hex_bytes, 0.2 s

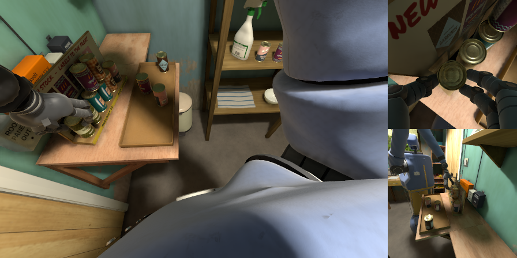R -390 394 278, -23 91 36, 82 -2 57, 40, tips 0 -35 176, 15 33 178, -15 23 178. Base. Camera 501, 0 84 54, 100 0 0

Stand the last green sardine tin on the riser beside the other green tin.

802802803800800800D5580079282680086781980085F822800800800
